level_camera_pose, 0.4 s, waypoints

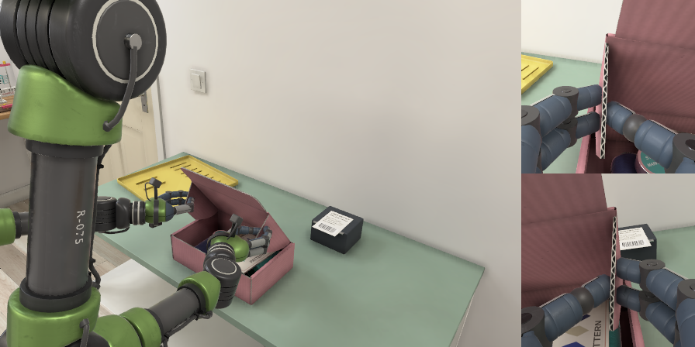R 9 575 827, 60 17 78, 79 6 -61, 0, tips 0 -3 141, 12 13 146, -12 11 144. L -184 576 976, 61 17 78, 79 -6 -61, 0, tips 0 4 140, 12 -11 145, -12 -11 144. Base. Camera 1553, 1 45 89, 100 -2 0
R502644457560517578579506439000t500500500i500500500m500500500 L454644494561517578579494439000t500500500i500500500m500500500 B500500500

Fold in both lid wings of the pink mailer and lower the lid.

R500653453561491579579501439000t500512494i500484493m500489496 L450653491561490579579498439000t500489494i500515494m500512495
